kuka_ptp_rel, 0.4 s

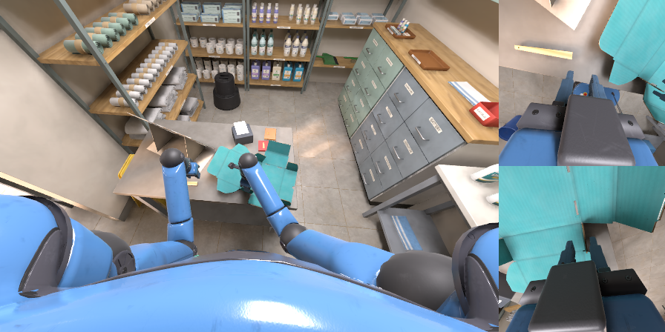R joints -32 17 86 0 -103 137, 469 31 87, 1 0 -100, -97 25 -1, 30. L joints 13 3 118 3 -107 -10, 475 291 166, 25 0 -97, 1 -100 0, 32. Torso joints 744. Base. Camera 100 4 856, 54 3 -84, 6 -100 0

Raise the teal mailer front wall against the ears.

R: PTP_REL {A1 0.01, A2 0.39, A3 2.32, A4 0.00, A5 -2.71, A6 -0.02}
